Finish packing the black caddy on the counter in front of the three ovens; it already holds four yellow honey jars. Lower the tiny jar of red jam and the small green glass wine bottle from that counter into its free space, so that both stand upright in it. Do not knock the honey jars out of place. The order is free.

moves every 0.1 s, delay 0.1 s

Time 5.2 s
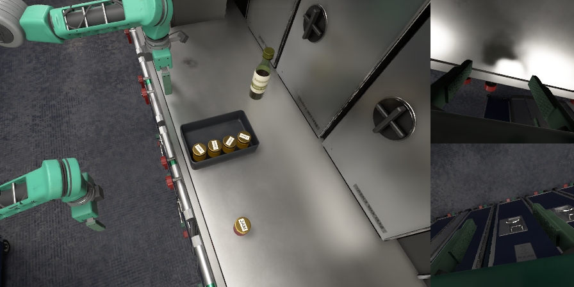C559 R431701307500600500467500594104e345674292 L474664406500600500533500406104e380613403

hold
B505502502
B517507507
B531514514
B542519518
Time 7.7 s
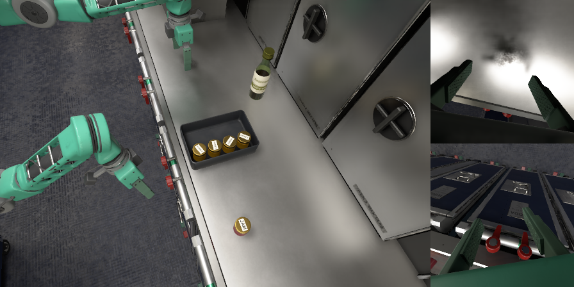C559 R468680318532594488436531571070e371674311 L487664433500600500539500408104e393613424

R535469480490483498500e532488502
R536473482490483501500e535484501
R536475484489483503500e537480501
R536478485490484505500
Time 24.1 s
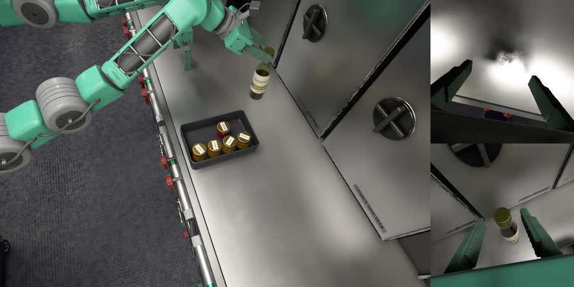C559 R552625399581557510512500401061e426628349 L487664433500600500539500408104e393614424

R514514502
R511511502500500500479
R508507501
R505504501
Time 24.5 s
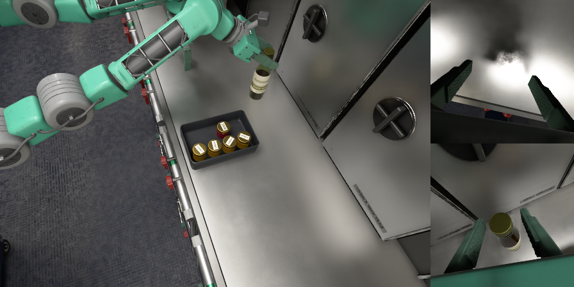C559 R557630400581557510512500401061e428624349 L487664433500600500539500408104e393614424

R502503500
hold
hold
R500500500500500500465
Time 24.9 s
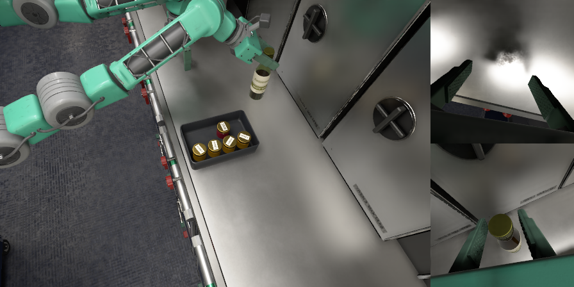C559 R558631400581557510512500401049e428623349 L487664433500600500539500408104e393614424

R500500500
hold
hold
hold
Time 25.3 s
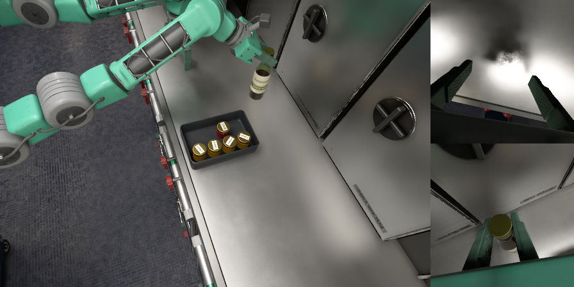C559 R558631400581557510512500401030e428623349 L487664433500600500539500408104e393614424

hold
hold
hold
R500493500
R500485500
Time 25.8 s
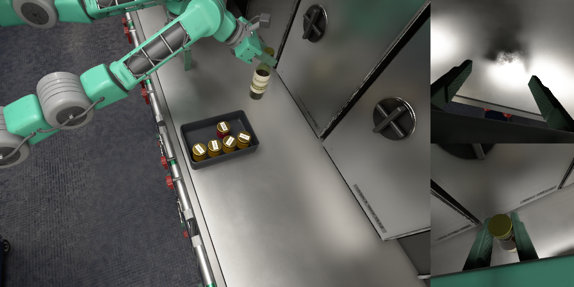C559 R558631400581557510512500401029e428623349 L487664433500600500539500408104e393614424

R498472498
R493465493
R483466484e498513495
R474471475500499500500e496532492
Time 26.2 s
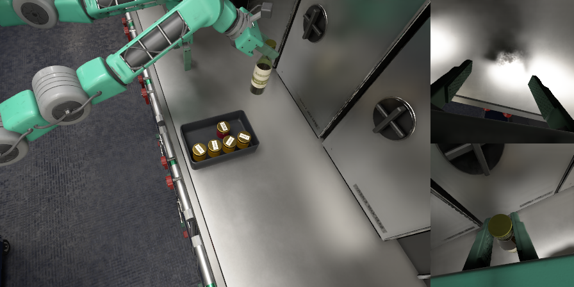C559 R557622399581557510512500401029e428618348 L487664433500600500539500408104e393614424

R466479468
R462481464
R460486461
R460492460
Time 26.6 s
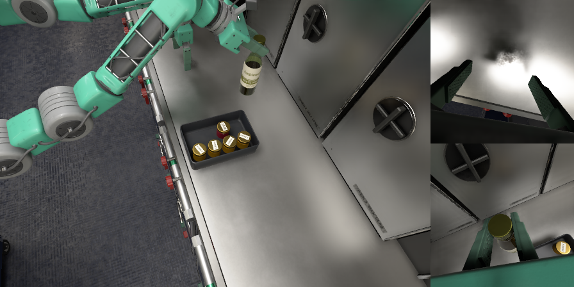C559 R544612387581557511513500401029e425632344 L487664433500600500539500408104e393613424

R460497458
R460503459
R463506460
R466507464
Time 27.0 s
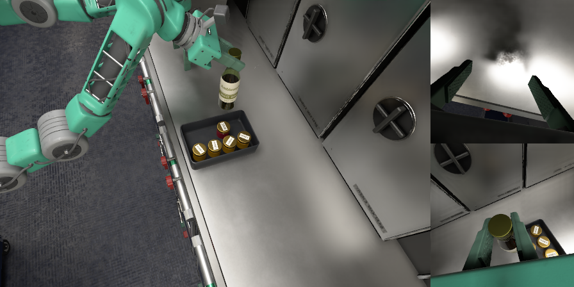C559 R528611370582557511513500401029e420646337 L487664433500600500539500408104e393613424

R471505470
R476505476
R483504482
R489504487500501500500
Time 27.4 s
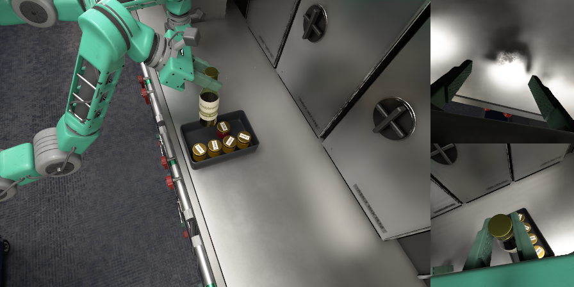C559 R516613357581557511513500401029e414655331 L487664433500600500539500408104e393613424

R494502493
hold
hold
hold
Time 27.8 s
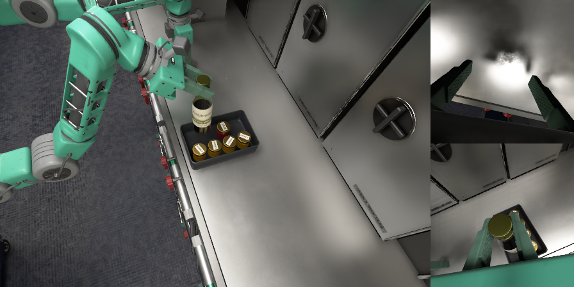C559 R513614354582557510512500401029e413657329 L487664433500600500539500408104e393613424

R500507500
R500516499
R500526499
R500528499
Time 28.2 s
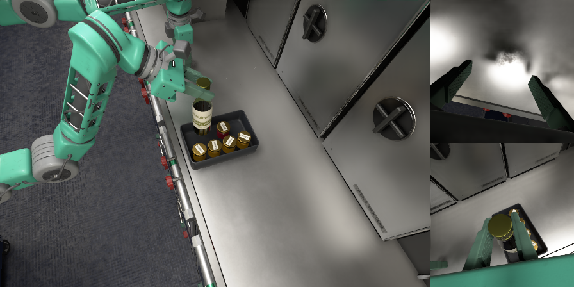C559 R513617354581557510512500401029e412659329 L487664433500600500539500408104e393613424

R500526500
R500520500
R500513500
R500509500500500500530
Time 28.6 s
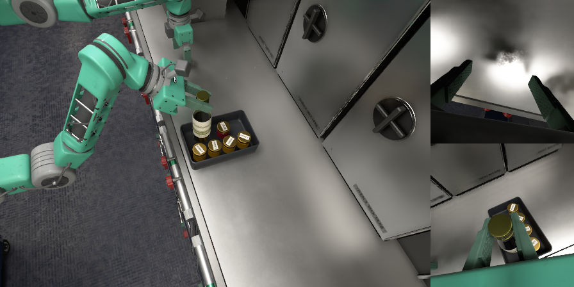C559 R513628354582557510512500401029e408667327 L487664433500600500539500408104e393613424

R500504500
hold
hold
hold
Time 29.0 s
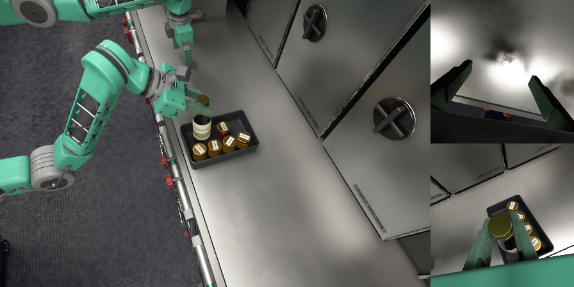C559 R513630354582557510512500401029e407669327 L487664433500600500539500408104e393613424

hold
hold
hold
hold
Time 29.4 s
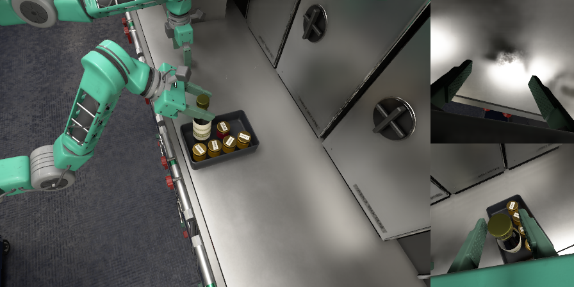C559 R513630353582557510512500401059e407669327 L487664433500600500539500408104e393613424

hold
R497496500
R492492499
R486485498
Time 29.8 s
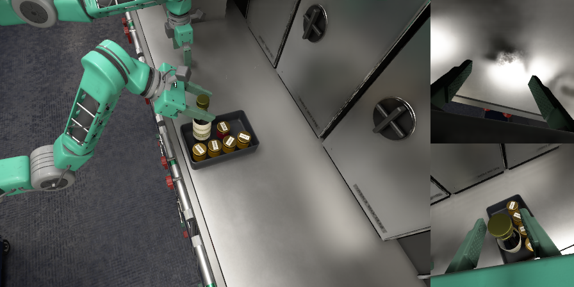C559 R513630353581557510512500401059e407668327 L487664433500600500539500408104e393613424

R481482498
R476475498
R472472497
R472471497
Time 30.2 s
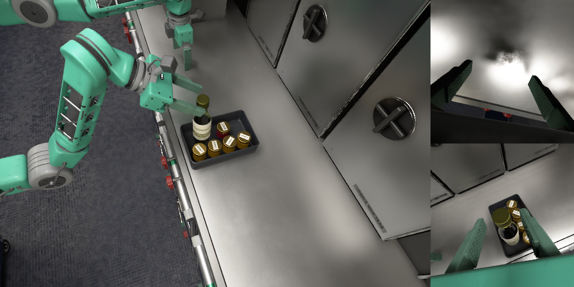C559 R505623353582557510512500401059e406666327 L487664433500600500539500408104e393613424

R475475498
R479479498
R483483498
R488489499
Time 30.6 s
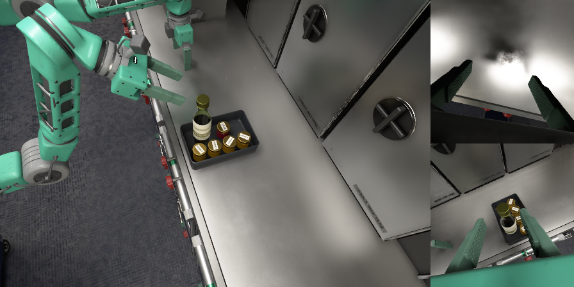C559 R495612351582557510512500401059e405661328 L487664433500600500539500408104e393613424

R493492499
R497496500
R499498499
hold
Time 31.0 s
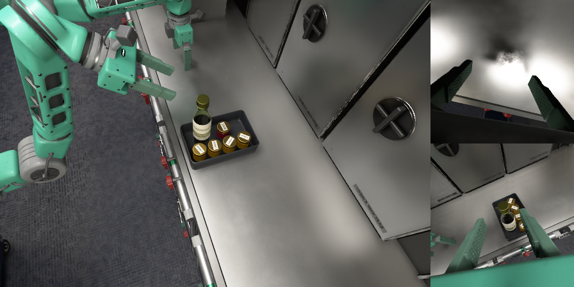C559 R491608351582557510512500401059e404658329 L487664433500600500539500408104e393613424

hold
hold
hold
hold
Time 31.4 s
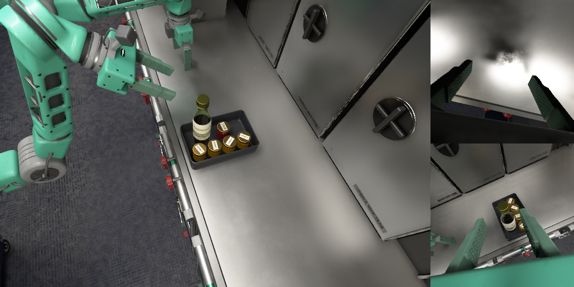C559 R491608351582557510512500401059e404658329 L487664433500600500539500408104e393613424

hold
hold
hold
hold
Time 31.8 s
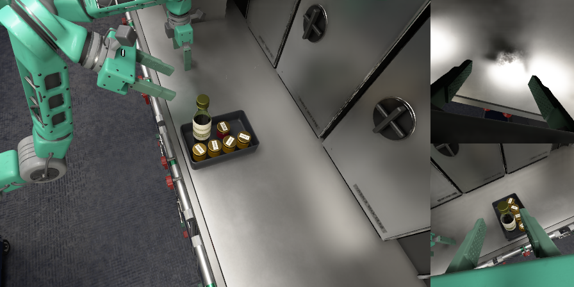C559 R491608351582557510512500401059e404658329 L487664433500600500539500408104e393613424

done
